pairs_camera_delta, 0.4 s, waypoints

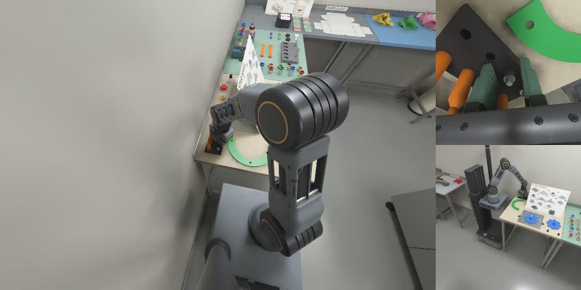R 16 -23 706, 0 50 87, 74 58 -34, 31. Base. Head 12 60. Camera 641, 0 -50 -87

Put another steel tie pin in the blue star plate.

position x=+0 y=+4 z=+7 rotation rx=+0.1 ry=+0.0 rz=+0.0 grip=-31 | base forward=+0 left=+0 turn_left=+0.0
